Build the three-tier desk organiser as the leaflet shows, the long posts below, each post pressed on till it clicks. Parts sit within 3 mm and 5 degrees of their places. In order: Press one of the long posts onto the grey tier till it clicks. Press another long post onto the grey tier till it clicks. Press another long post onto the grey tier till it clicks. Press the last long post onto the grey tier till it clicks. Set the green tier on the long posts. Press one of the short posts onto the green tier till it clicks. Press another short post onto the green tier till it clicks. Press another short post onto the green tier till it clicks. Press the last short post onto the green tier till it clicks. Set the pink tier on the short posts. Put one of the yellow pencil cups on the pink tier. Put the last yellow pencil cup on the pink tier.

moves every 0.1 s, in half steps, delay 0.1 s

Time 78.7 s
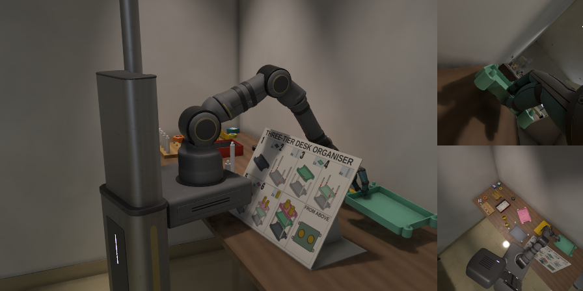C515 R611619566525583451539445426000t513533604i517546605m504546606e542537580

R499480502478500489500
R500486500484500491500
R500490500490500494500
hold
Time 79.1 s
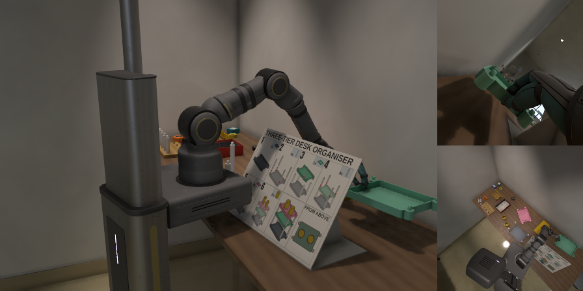C515 R611616566531575441535434434000t513533604i517546605m504546606e541539583

hold
hold
hold
R500498500498500499500
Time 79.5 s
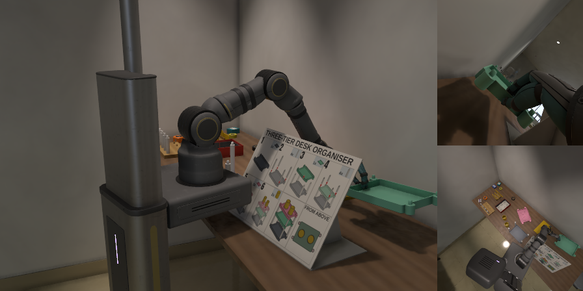C515 R611615566531574440534432435000t513533604i517547605m504546606e541539583

hold
hold
R500474500t501508498i500493498m500494497
R500444500
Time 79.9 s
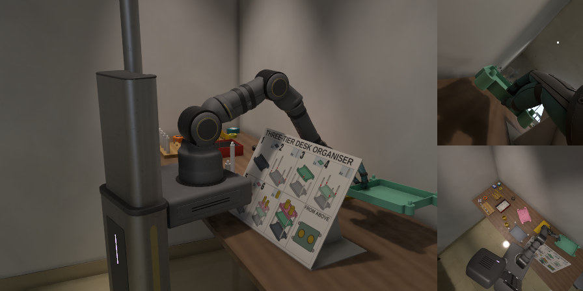C515 R611615566532573440534432435000t513533604i517547605m504546606e541539583

R501408498t501508497i500491497
R500384497
R500370497
R498364499
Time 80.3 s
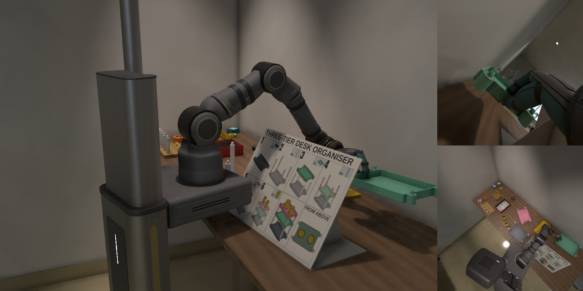C515 R611602566532574440534432435001t512533604i518546605m504546606e536528580

R500362500
R500362500
R500366500
R500376500
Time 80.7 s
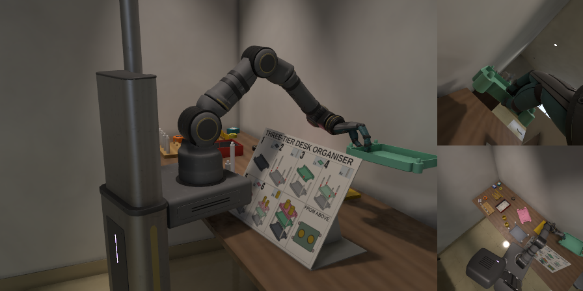C515 R611580566532574440534432435001t512532604i518546605m504546606e529517576

R501398498
R501422498
R501452498
Rt503509497i499492497
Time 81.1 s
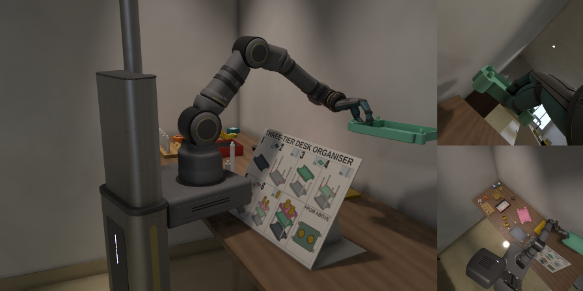C515 R611564566532574440534432435001t512532604i518546605m504546606e524513574

hold
hold
hold
hold
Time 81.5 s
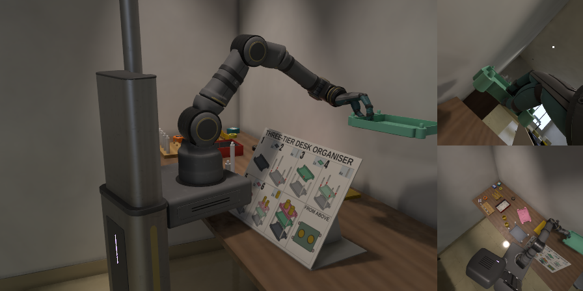C515 R611563566532573440534432435001t513532604i518546605m504546606e524512573

hold
R501500498
hold
hold
B500502500
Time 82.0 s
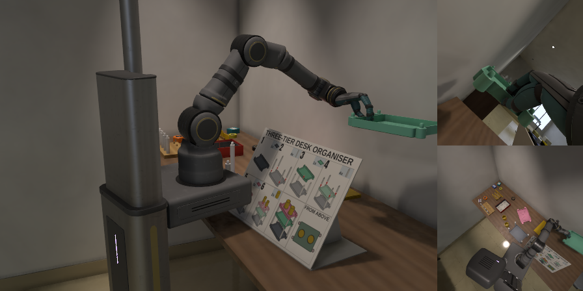C515 R611563566532573440534432435001t513532604i518546605m504546606e524512573

B499506499
B498514498
B496522496
B495529495
